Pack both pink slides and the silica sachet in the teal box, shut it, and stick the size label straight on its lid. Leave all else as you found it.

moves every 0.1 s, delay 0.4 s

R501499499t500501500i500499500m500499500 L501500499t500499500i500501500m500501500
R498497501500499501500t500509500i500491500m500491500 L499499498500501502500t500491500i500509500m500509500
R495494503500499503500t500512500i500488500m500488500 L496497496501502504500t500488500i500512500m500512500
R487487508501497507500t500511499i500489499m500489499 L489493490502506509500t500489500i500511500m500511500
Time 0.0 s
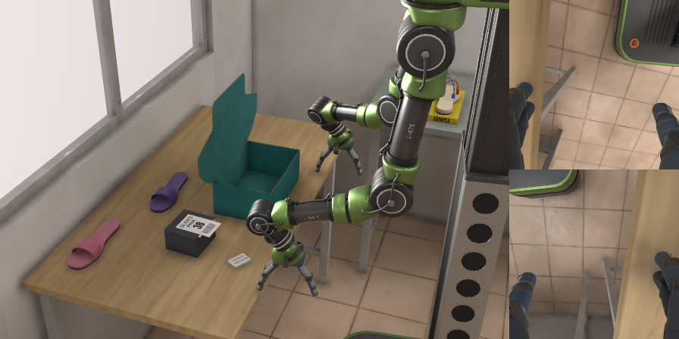C531 R569811766500600500402500522126t500425646i512574647m488574647e603723708 L516811608500600500598500478126t500575645i512426647m488426647e578723594

R480478512502495512500t500510499i500490499m500490499 L481489483502510514500t500489500i500511500m500511500
R471468516503493517500t500511500i500489500m500489500 L470484474501516516500t500489500i500511500m500511500
R464459520504491521500t500512500i500488500m500488500 L459478466499522516500t500489500i500511500m500511500
R460453522505490523500t500512500i500488500m500488500 L451474460497526511500t500489500i500511500m500511500
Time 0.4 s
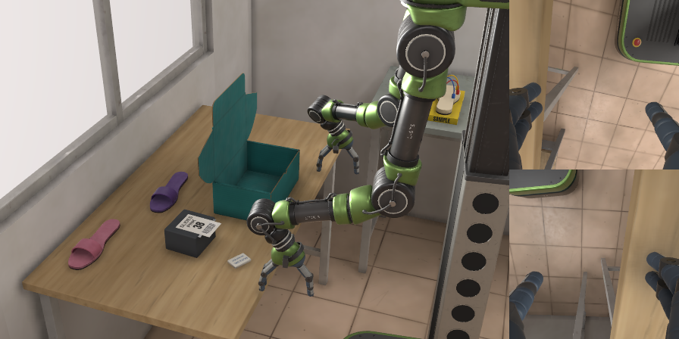C531 R567809767497600500402497520108t500437646i512562647m488562647e603723708 L515810607496600501597504475109t500564646i512438647m488438647e579723593

R459449523505489524500t500512500i500488500m500488500 L446473456495527506500t500489500i500511500m500511500
R459448523505489524500t500501500i500499500m500499500 L445472455493526502500t500489500i500511500m500511500
R459448522505489524500t500505500i500496500m500496500 L446470455492526500500t500498500i500502500m500502500
R463451520505490523500t500504500i500496500m500496500 L448467456492526500500t500493499i500506499m500506499
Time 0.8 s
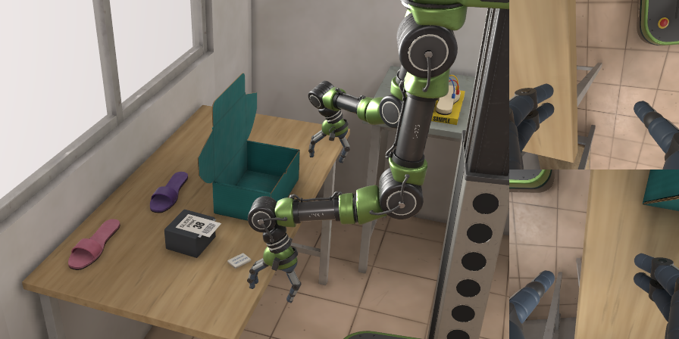C531 R556798773477597503403477512084t500449645i512550647m488550647e604723707 L503804598480598505588520457086t500552646i512449647m488449647e582723593

R469457518505492521500 L449464456492526501500t500499500i500501500m500501500
R477466514504494516500i500498500m500498500 L450463456492527501500t500493499i500506499m500506499
R484477509502496511500t500508499i500494499m500494499 L450463456491527501500t500499500i500501500m500501500
R491486505501497506500t500501500i500499500m500499500 L450463456491527501500t500493499i500505500m500505500
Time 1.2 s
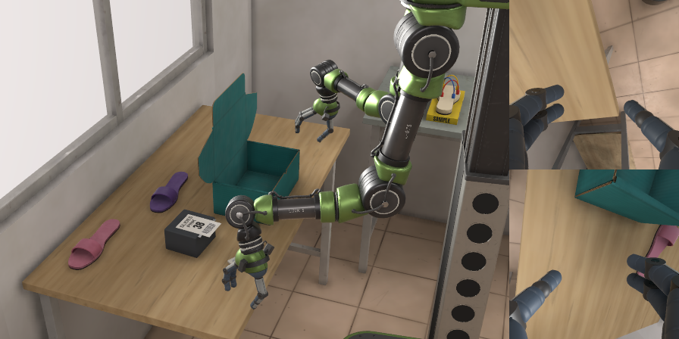C531 R540780781450587504413450497070t500456646i512543647m488543647e604723708 L484794583478598505569519430067t500543646i512459647m488459647e571722592

Rt500506500i500495500m500495500 L451464457491526500500t500501500i500499500m500499500
Rt500498500i500501500m500501500 L454466460492524500500t500502500
Rt500498500i500501500m500501500 L460469464493521500500i500498500m500498500
L470476472495517500500
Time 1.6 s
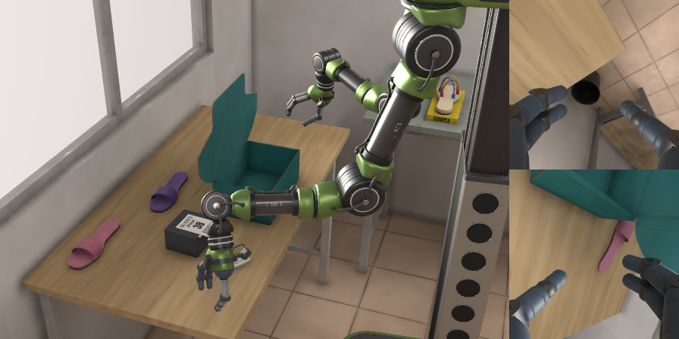C531 R532769786435576503424436489058t500462645i512538646m488538646e603723711 L466782567479598503542511410058t500538645i512463646m488463646e557719590

L480483481496512500500
L490490489
L496495495
L500498499499501501500
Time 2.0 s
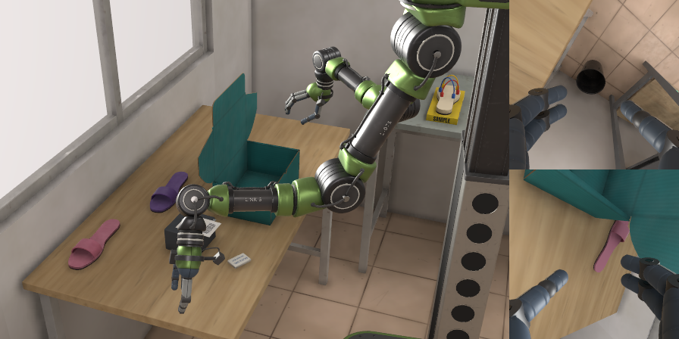C531 R531768786434575502425435488059t500462645i512538646m488538646e602723711 L449770554480598500514503401059t500538645i512462646m488462646e545714586

hold
hold
hold
hold
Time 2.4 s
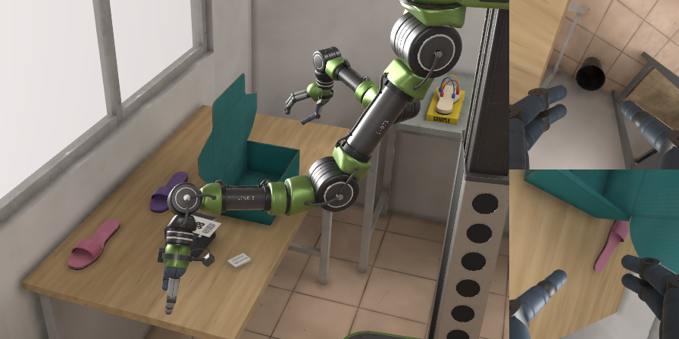C531 R531768786434575502425435488060t500461645i512538646m488538646e602723711 L445767550480598499506500400059t500539645i512462646m488462646e540712584

hold
L502499500
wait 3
B501500499
B506499495
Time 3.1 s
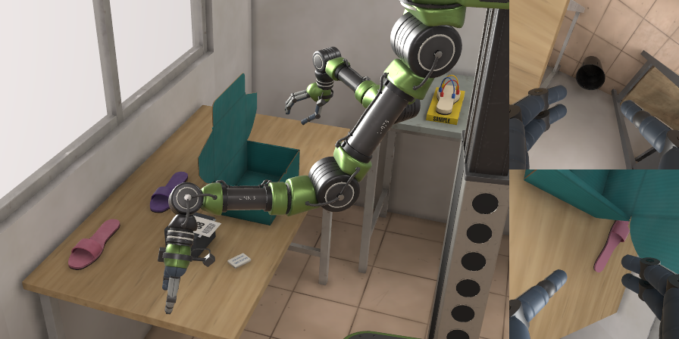C531 R531768786434575502425435488060t500461645i512538646m488538646e602723711 L445767550479598498506500400059t500539645i512462646m488462646e541712584

B515498486
B525496476
R498501502500500500500 B534494467
L497501502 B542493461
B549492455
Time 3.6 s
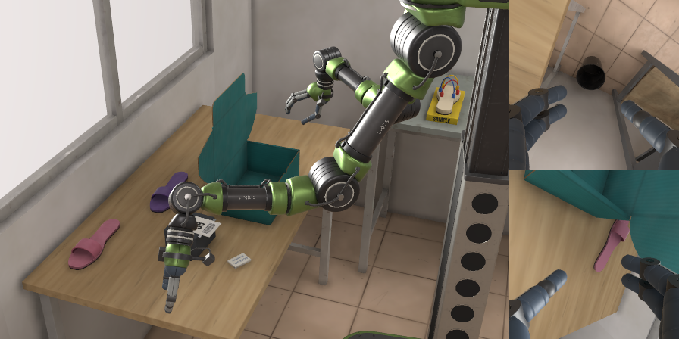C531 R532767787434575503425435488060t500461645i512538646m488538646e602723712 L444767551479598499505500400059t500539645i512462646m488462646e540712585

R500501501 B553491451
B554490448
B554490448
B552490450
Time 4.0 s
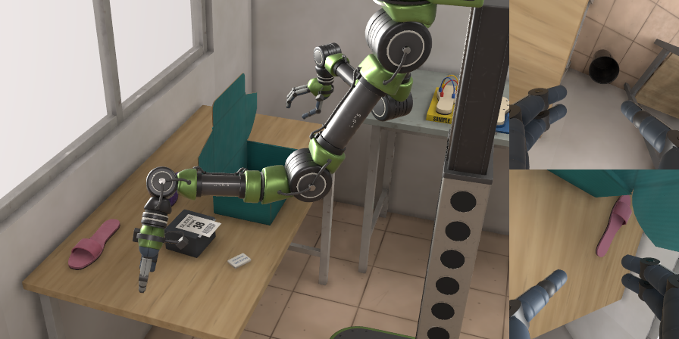C531 R532767799434575509425435495060t500461645i512538646m488538646e596723718 L425767572479598501496500400059t500539645i512462646m488462646e523712597

B548491455
B542492460
B534494467
B525496475
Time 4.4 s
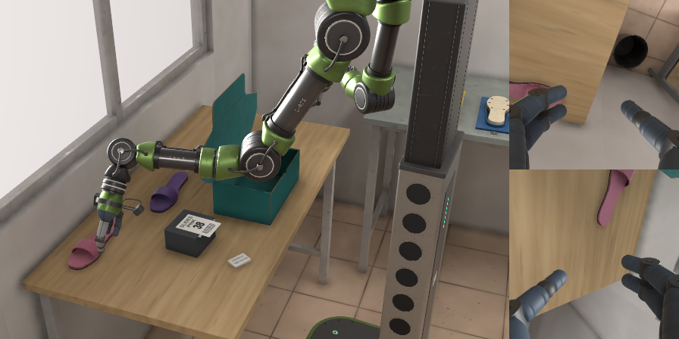C531 R536767822437575520425435507060t500461645i512538646m488538646e585723733 L391767616480598504480500402059t500539645i512462646m488462646e490712627

B516498485
B507499494
hold
hold
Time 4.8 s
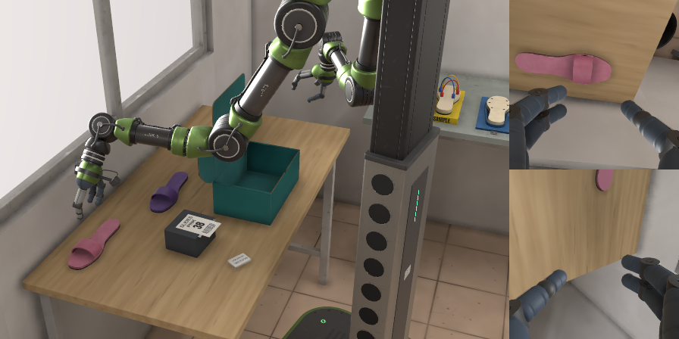C531 R540768836439575526426435515060t500461645i512538646m488538646e581723740 L376767646480598506470499405059t500539645i512462646m488462646e478712643

hold
hold
hold
hold
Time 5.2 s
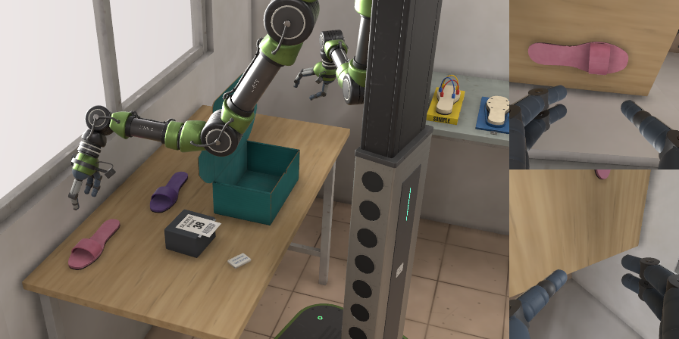C531 R542767839440575528426435517060t500461645i512538646m488538646e580723742 L373767653480598506467500405059t500539645i512462646m488462646e475712648

hold
hold
hold
R501502499 L501501499
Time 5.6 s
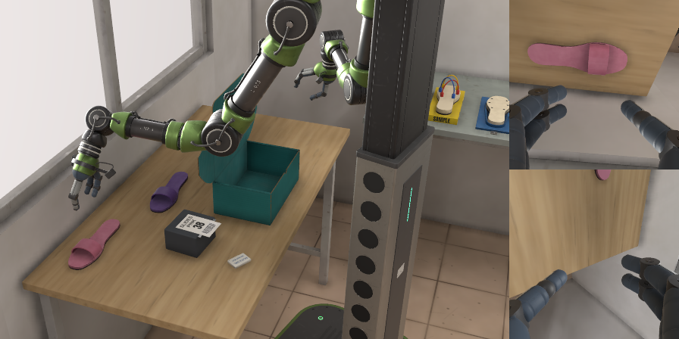C531 R542768839440575527426435517060t500461645i512538646m488538646e579723743 L373767653480598506467500405059t500539645i512462646m488462646e474712648

R500508500e500508501 L500508500e498507501
R500517500e500517501 L500516500e498516501
R500525500e500524501 L501525500e499524501
R501529500e500526500 L501529500e499525500
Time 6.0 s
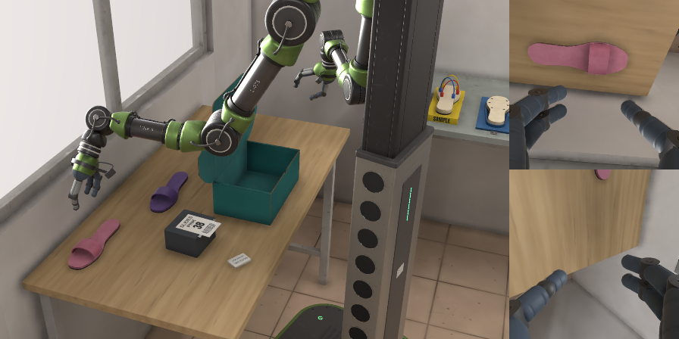C531 R542767839440575528426435517060t500461645i512538646m488538646e579723743 L373767653480598506467500405059t500539645i512462646m488462646e474712648

R501529499e500525500 L501529499e499525500
R501526499e500525501 L501526499e499524500
R501524499e500525501 L501524499e499524500
R501524500e500525501 L501524500e499524501
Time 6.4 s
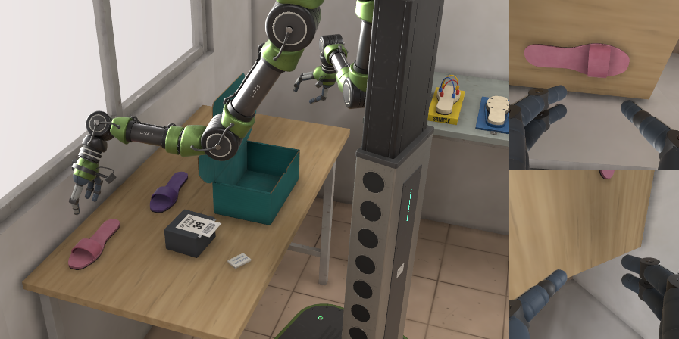C531 R542773839440575527426435517060t500461645i512538646m488538646e579727743 L372772654480598506467500405059t500539645i512462646m488462646e474716649

R501524500e500525501 L501524500e499525501
R501522500e500525501 L501522500e499525500
R501516499e500524501 L501516499e499523500
hold
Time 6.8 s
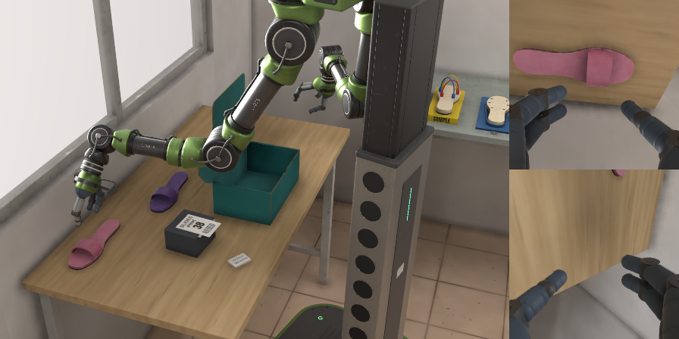C531 R542784839440575527426435517060t500461645i512538646m488538646e579738743 L372783653480598506467500405059t500539645i512462646m488462646e474728649

hold
hold
hold
hold
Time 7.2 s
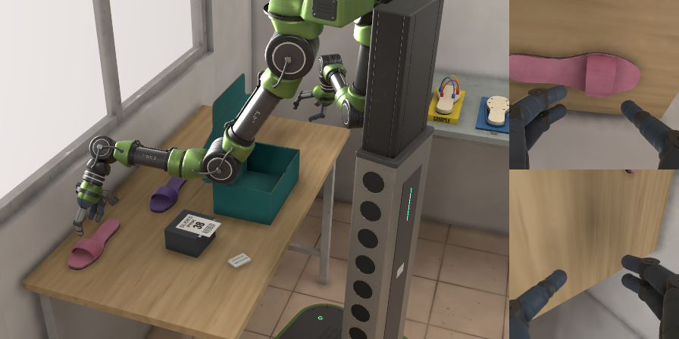C531 R542791839440575527426435517060t500461645i512538646m488538646e579745743 L373790654480598506467500405059t500539645i512462646m488462646e474734649

L499505500
R500500500 L498512499
L497523498
L495533496
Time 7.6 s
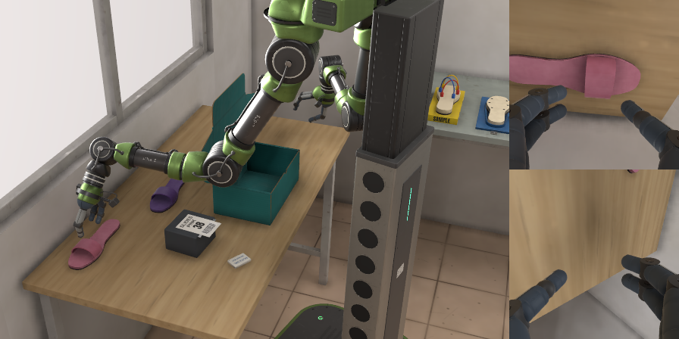C531 R542791839440575528426435517060t500461645i512538646m488538646e579747743 L373791653480598506467500405059t500539645i512462646m488462646e474736648

L494537498
L494535499
L496527501
L498518501
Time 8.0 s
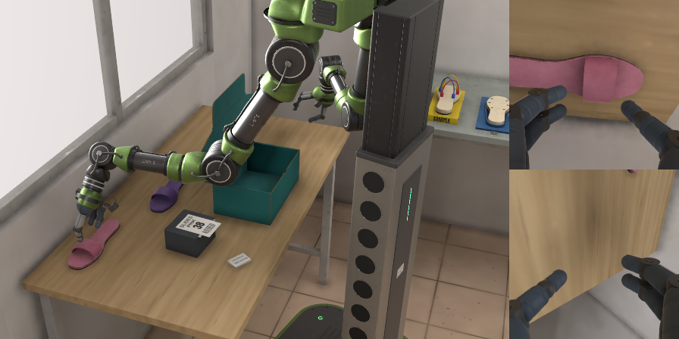C531 R542791839440575527426435517060t500461645i512538646m488538646e579747743 L371796653480598506467500405059t500539645i512462646m488462646e473735649

L499509501
L500503500
hold
Lt500496500i500504500m500504500
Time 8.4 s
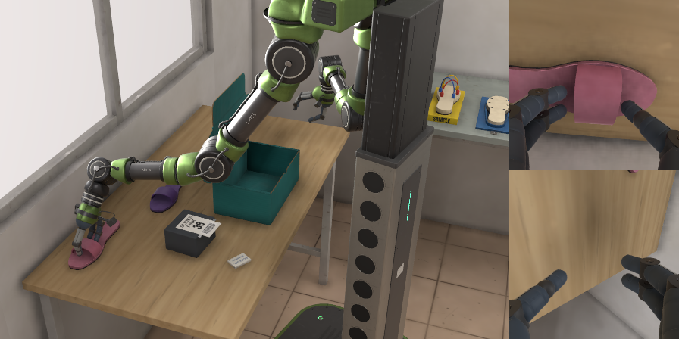C531 R542791839440575528426435517060t500461645i512538646m488538646e579747743 L369808653481598506467500405059t500539645i512462646m488462646e469733649

Lt500495500m500505500
Lt500495500
Lt500495500i500505500m500505500
Lt500495500m500505500
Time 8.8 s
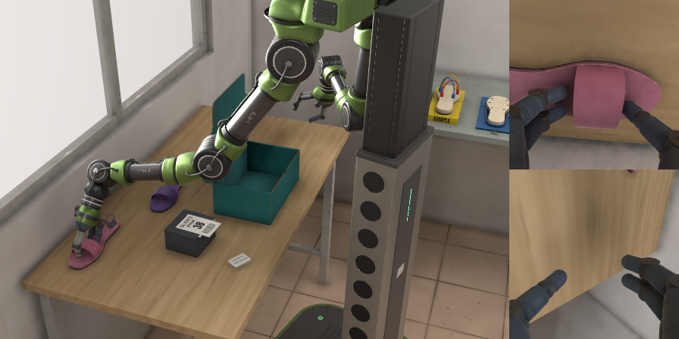C531 R542791839440575527426435517060t500461645i512538646m488538646e579746743 L369809653480598507467500406059t500539645i512462646m488462646e468732649

Lt500495500m500505500
Lt500495500i500500501m500505500
Lt500495500m500505500
Lt500495500m500505500
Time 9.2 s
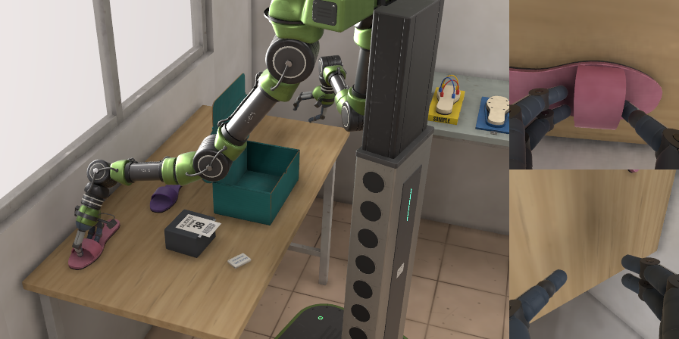C531 R542791839440575527426435517060t500461645i512538646m488538646e579747743 L369809653480598507467500406050t500532645i512463646m488468646e467732649

Lt500501500m500505500
Lm500505500
Lm500505500
Lm500505500
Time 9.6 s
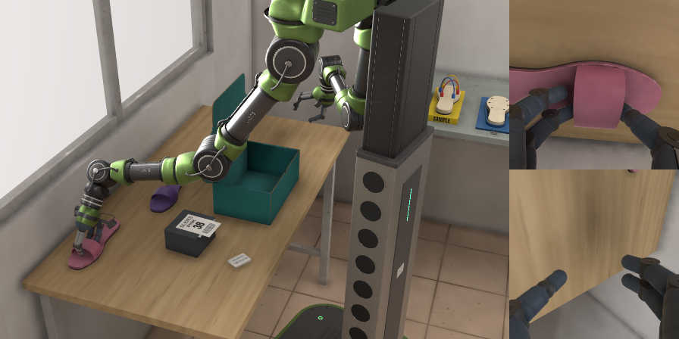C531 R542791839440575528426435517060t500461645i512538646m488538646e579746743 L369809653480598507467500405041t500527645i512463647m488474646e467732649

Lm500505500
Lm500505500
Lm500499500
Lt500495499i500504500m500503499
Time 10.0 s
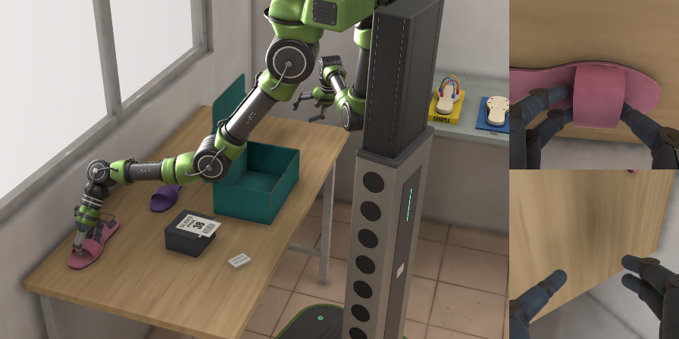C531 R542791839440575527426435517060t500461645i512538646m488538646e579747743 L369809653480598507467500406040t500528645i512463647m488480646e467732649

Lt500489497i500509499m500507497
Lt500486496i500512498m500510496
Li500512498
Li500513498m500509497
Lt500489497i500511499
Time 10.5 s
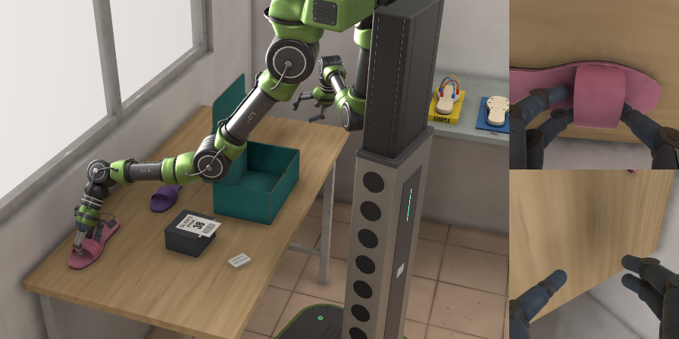C531 R542791839440575527426435517060t500461645i512538646m488538646e579747743 L369809653480598507467500406037t500527645i512463647m488482646e467732649

hold
Li500509500
hold
L501499499
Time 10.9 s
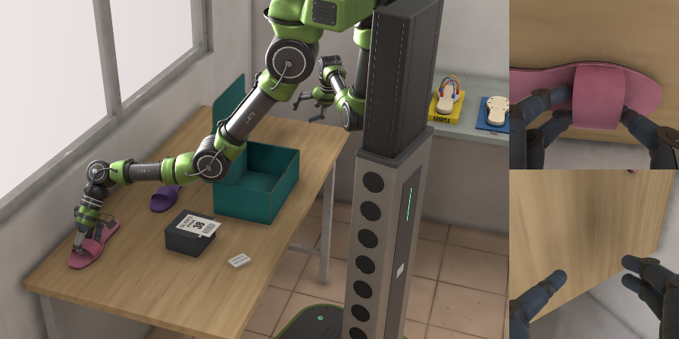C531 R542791839440575528426435517060t500461645i512538646m488538646e579747743 L369809653481598507467501406030t500523644i512467645m488485645e467732649

L501498500
L501497500
L501496500
L502493499
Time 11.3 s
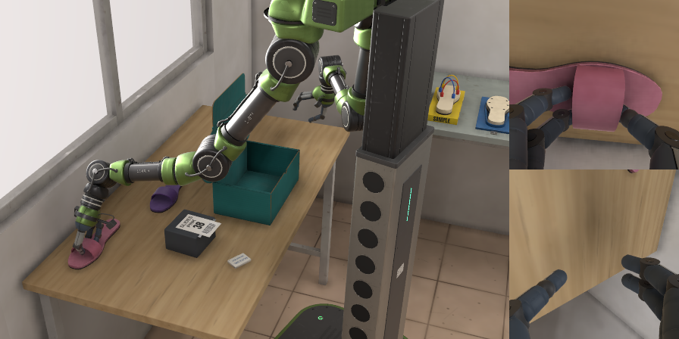C531 R542791839440575528426435517060t500461645i512538646m488538646e579747743 L369809653481598508467501406029t500523644i512467645m488485645e467732649

L503488499t500490497i500509499m500510497
L505479498t500494499i500506499m500509498
L507469498t500501501i500499500m500505499
L508460500500500500500t500503502i500495501m500503500
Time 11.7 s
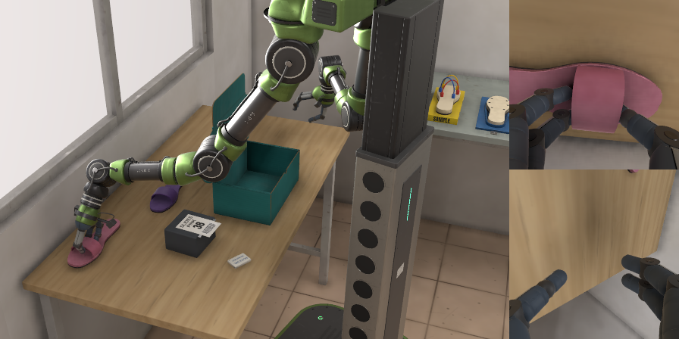C531 R542791839440575528426435517060t500461645i512538646m488538646e579747743 L369808653481598507467501405027t500521644i512469646m488486645e468732649

L508456503500501499500t500501501i500497501m500504499
L506456511500503497500t500499500m500505498
L505458518500504496500t500497499i500502500m500507498
L503463523500504495500t500495498i500503499
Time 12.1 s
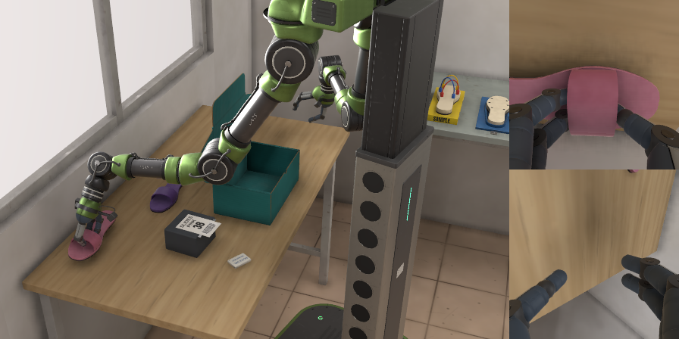C531 R542791839440575528426435517060t500461645i512538646m488538646e579747743 L370801653480598506467500405019t500518643i512475645m488487645e471734649

L502469524501504496500t500494498i500504499m500508497
L501477519501504496500t500494498m500509497
L502485513t500491498i500505499m500512496
L501491506
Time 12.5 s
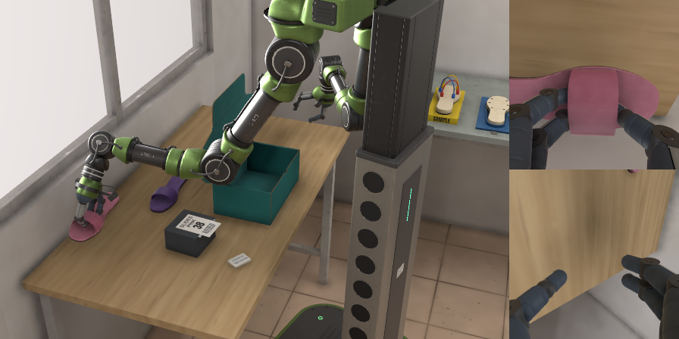C531 R542791839440575528426435517060t500461645i512538646m488538646e579747743 L373784658484599507464501407020t500518643i512474646m488488646e472735650

L501496502
Lt500491497i500503499m500513496
Li500503500
hold
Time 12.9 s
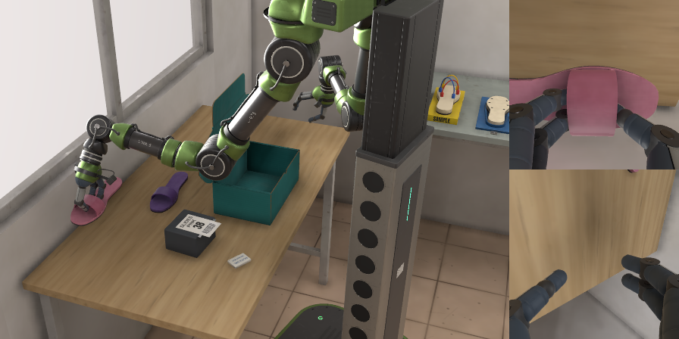C531 R542791839440575527426435517060t500461645i512538646m488538646e579747743 L373778664488599508461502408016t500517644i512479644m488488645e470733653

hold
B499495505
B497487513
R502500500 B495477523
B493468531
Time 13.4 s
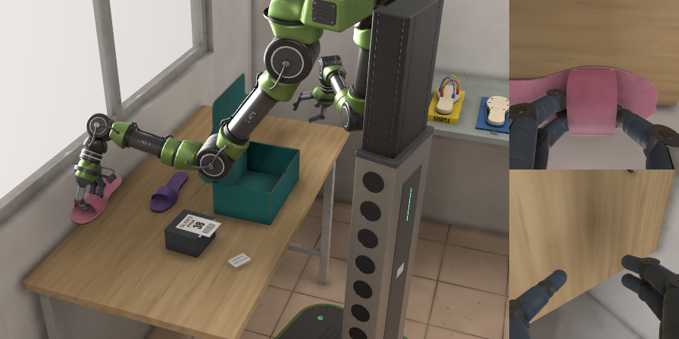C531 R542791839440575528426435517060t500461645i512538646m488538646e579747743 L373778664488599508461503408015t500517644i512481645m488488646e470733653

B491460540
B489452548
B488445555
B488439560
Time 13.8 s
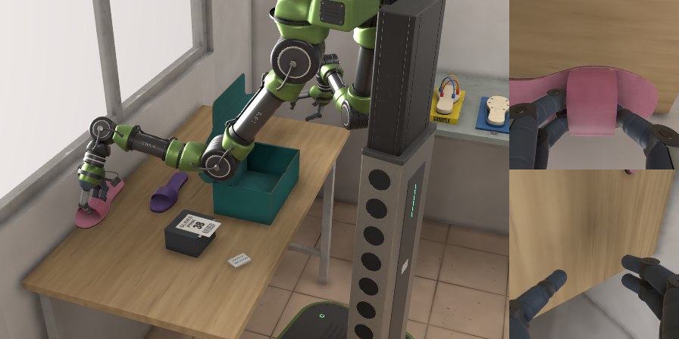C531 R539791842439575525425435513060t500461645i512538646m488538646e581747746 L378778659488599508465503406015t500517644i512481645m488488646e474733653

B488436564
B487433567
B487431569
B487429570
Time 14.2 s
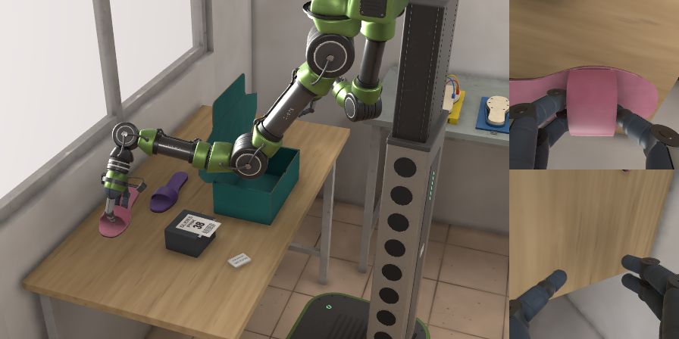C531 R529791853435575514424435501060t500461645i512538646m488538646e586747767 L401778645487599505481503402015t500517644i512481645m488488646e498733655

B487430569
B487433567
B488437563
Lt500491498i500502499 B488442559
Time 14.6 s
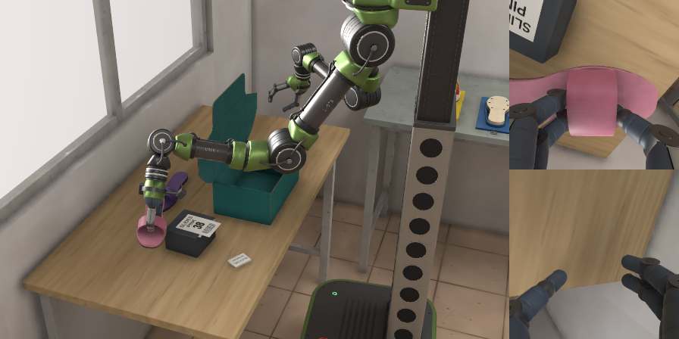C531 R516791862434575503425435487060t500461645i512538646m488538646e587747784 L427778635486599503499503400015t500517644i512481645m488488646e517733661

B489448553
B490455546
B492463537
B494472529
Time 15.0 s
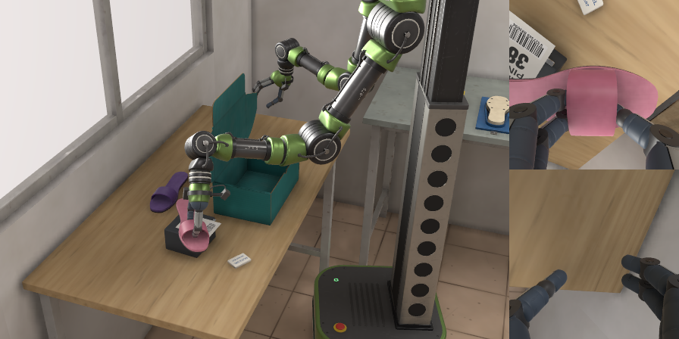C531 R500792870435575490429435473060t500461645i512538646m488538646e585747807 L456777630486599500518502402015t500517644i512481645m488488646e540733672

B496481520
B497490510
hold
hold
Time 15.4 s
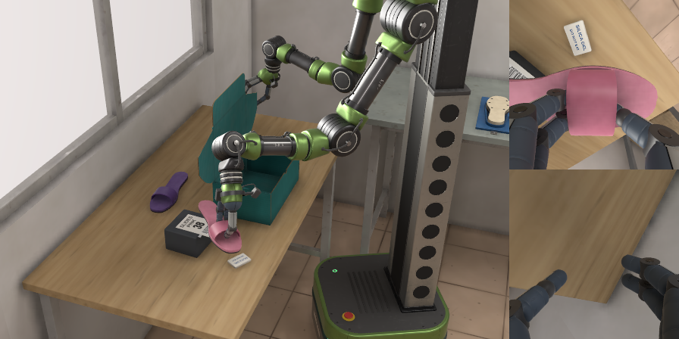C531 R489792873436575481433435465060t500461645i512538646m488538646e581747822 L476777629486599498530502405015t500517644i512481644m488488646e555733682

hold
hold
hold
R501500501 L501498502
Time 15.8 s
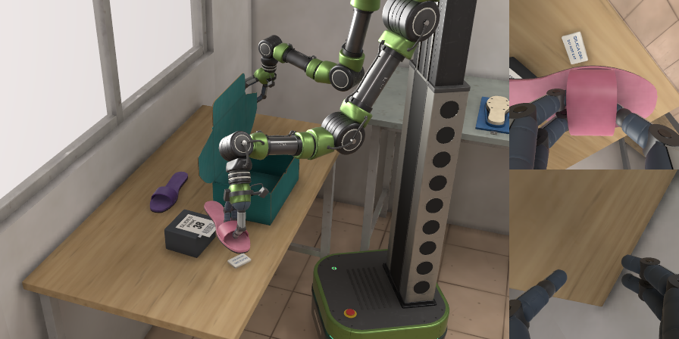C531 R487791872437575480434435463060t500461645i512538646m488538646e579747826 L480778629486599498533503406015t500517644i512481644m488488646e559733686

R500500498499503500500 L501497506500501500500
R498501493497506499500 L501495513501503500500
R494502485495512498500 L502491527502506500500
R491503478492519497500 L502487540502509500500i500503499m500514496
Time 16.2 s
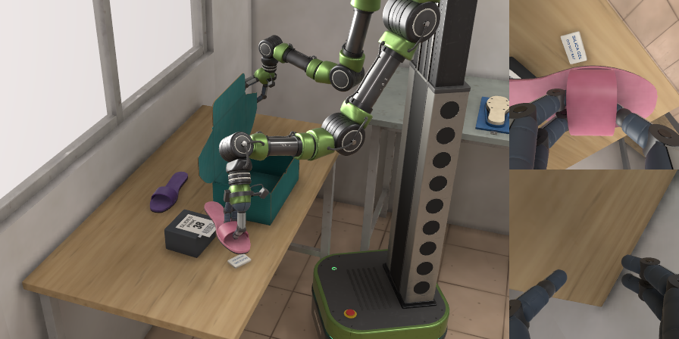C531 R487791872437575480434435463060t500461645i512538646m488538646e579747826 L480778629486599498533503406015t500517644i512481644m488488646e559733686

R487503472490526496500 L503483557502512499500
R485504466488531495500 L503481567503515499500t500492497m500512496
R484504463487533494500 L503482575502516499500
R484504461486535493500 L504485577501516499500
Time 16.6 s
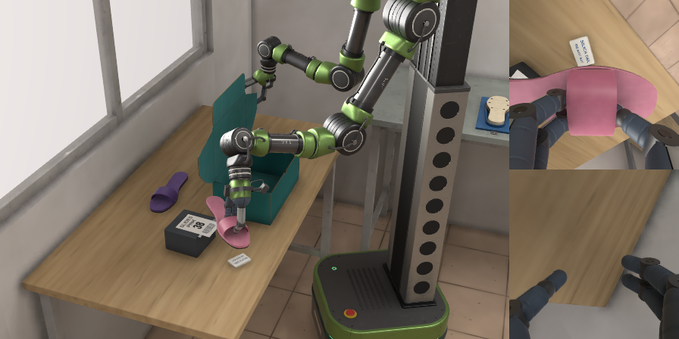C531 R485792869436575483430434472060t500461645i512538646m488538646e579747826 L480776635486599499529504404015t500517644i512481644m488488646e560734687

R484503461486535492500 L505488578500516500500
R484503460487535492500 L507491578499516501500
R484502460487535491500 L510493578498518501500
R484500460488535491500 L513495578497519501500
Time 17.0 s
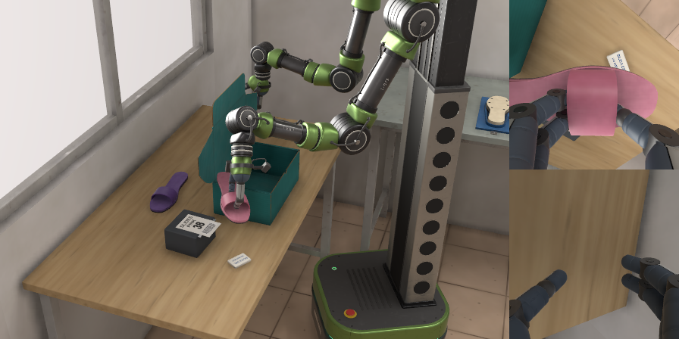C531 R479794858437578496422438509060t500461645i512538646m488538646e579747824 L481770658487599504511505401015t500517644i512481644m488488646e565738696

R485498460488535490500 L514498578497521501500
R485497460488535490500 L513501576498521502500
R486497460487535490500 L508504568500520502500
R486496460488535489500 L502507557501517502500
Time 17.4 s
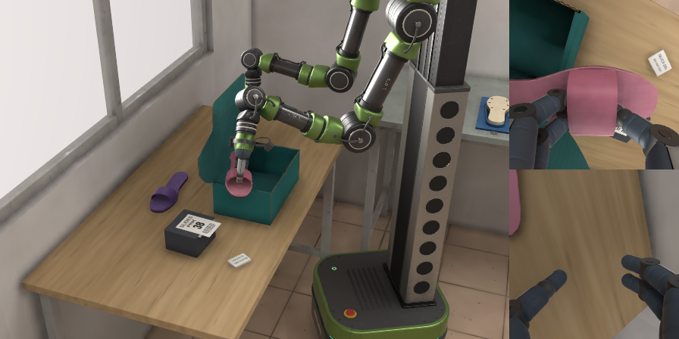C531 R473795844447584509430450551060t500461645i512538646m488538646e574746823 L484767686487599503491502400015t500517644i512482644m488488646e572742706

R487495460488535488500 L498508540502512501500
R486495459488535488500 L497507526502507501500
R487495460488534488500 L498503512
R487494460488534488500 L499501505
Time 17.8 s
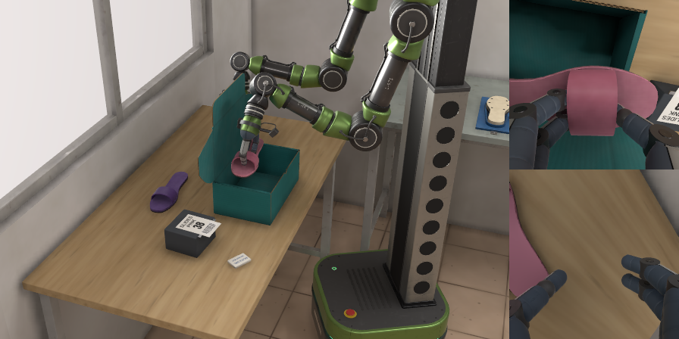C531 R468795830463592516454467583060t500461645i512538646m488538646e567744822 L488768712486599504466499406015t500517644i512482644m488488646e580744712

R488493461488534487500 L501499501501501500500
R487492461488534487500 L501499500
R487493462488534486500
R487495463489533486500 L501499499500500500500
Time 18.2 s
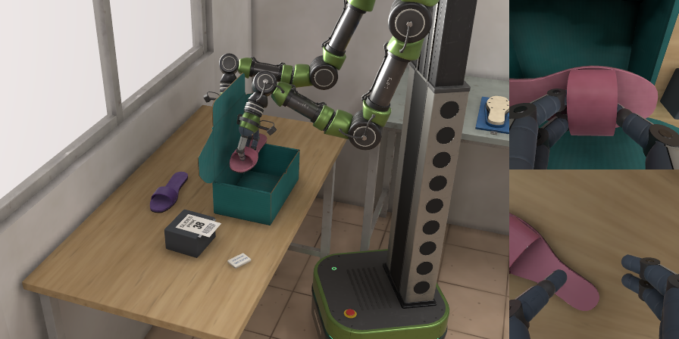C531 R462793814486598513495486599060t500461645i512538646m488538646e555741820 L486770721486599506459500409015t500517644i512482644m488488646e581744714

R490503465490529487500
R493512469492525489500
R498519476494518492500
R501521483496512495500
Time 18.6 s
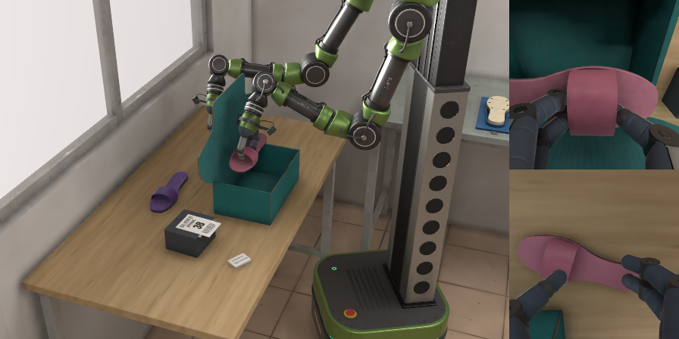C531 R458791802504600502530497595060t500461645i512538646m488538646e549738818 L486770721486599507458500409015t500517644i512482644m488488646e581744714

R502515491498506498500
R501507496499503500500
hold
R501500500
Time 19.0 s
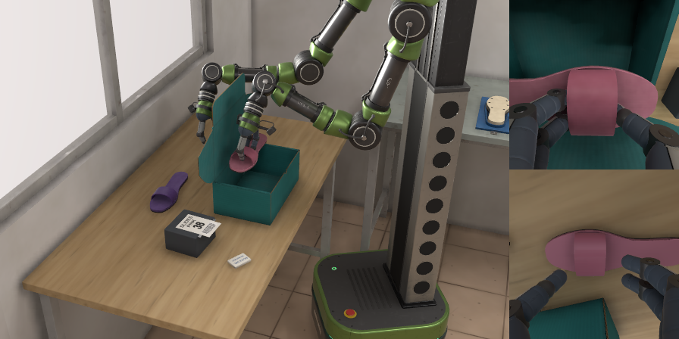C531 R456796791516598490555499583060t500461645i512538646m488538646e543735816 L486770721486599507458500409015t500517644i512482644m488488646e581744714

hold
Lt500492498i500503498m500511497
hold
hold
L501499499
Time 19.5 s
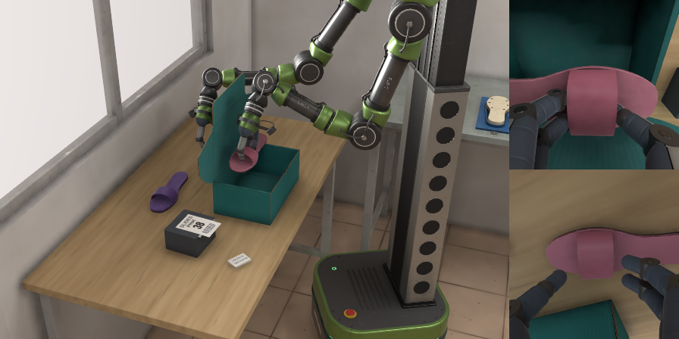C531 R456799789517598488559500581060t500461645i512538646m488538646e543735816 L486770721486599507458500409015t500517644i512482644m488488646e581744714

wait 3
R502504500500501500500 L501504500
R504509500500503500500 L501511500
R506518499 L500523501
R506522498500503500500 L499534503500499500500
R505521498 L496545504
R504516498 L494552505
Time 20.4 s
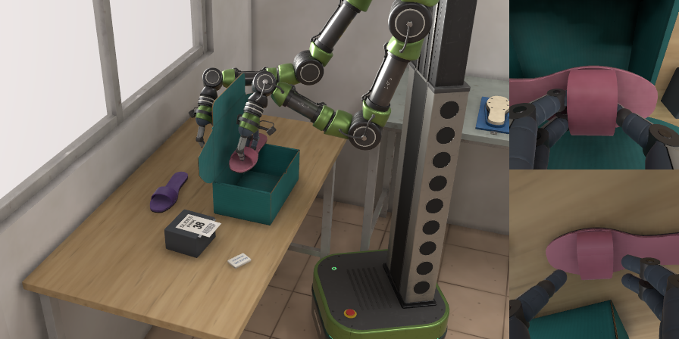C531 R456799790517598488559500581060t500461645i512538646m488538646e543735816 L486770721486599507458500409015t500517644i512482643m488488646e581744714

L493555504
L494553503
L496547502
L499539501
